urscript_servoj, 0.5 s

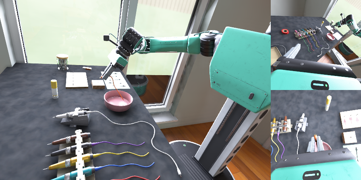R joints 61 54 -55 112 -128 89 54, 640 -308 927, 51 -6 -86, -10 -99 1, 9. L joints 26 48 5 114 -80 81 -14, 552 305 1050, 40 -80 -44, -81 -54 24, 110. Torso joints 561. Camera 859 285 1224, -49 -73 -48, -87 47 17
servoj([1.0619, 0.9390, -0.9583, 1.9589, -2.2334, 1.5464, 0.9410]) # right
rq_move(234) # right
servoj([0.4611, 0.8393, 0.0904, 1.9889, -1.4032, 1.4171, -0.2468]) # left
rq_move(0) # left
set_torso([0.561])

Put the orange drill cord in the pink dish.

servoj([0.8971, 1.0086, -1.0055, 2.0311, -2.3507, 1.4069, 1.0127]) # right
rq_move(255) # right
